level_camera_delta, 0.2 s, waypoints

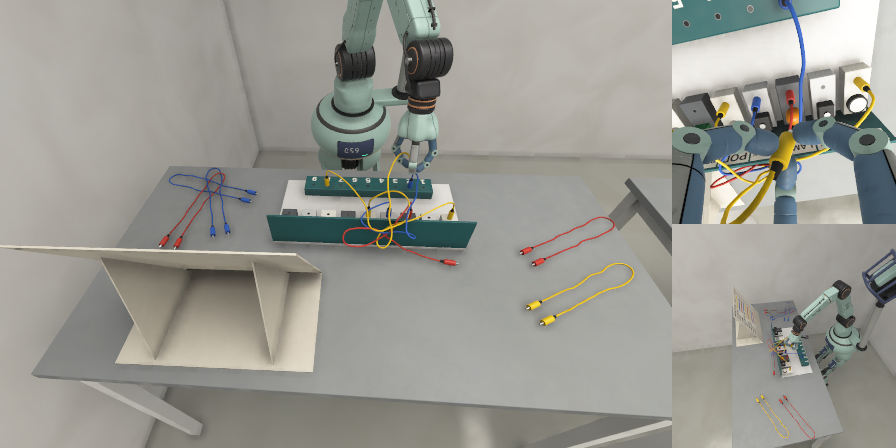R 181 505 635, 0 99 -16, 71 -11 -69, 13, tips 0 -13 132, 15 8 142, -11 8 132. Base. Camera 688, -2 74 67, 100 2 0

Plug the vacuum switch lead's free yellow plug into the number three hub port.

R483548582504464524487t500503497i500500500m504496497 B500499500
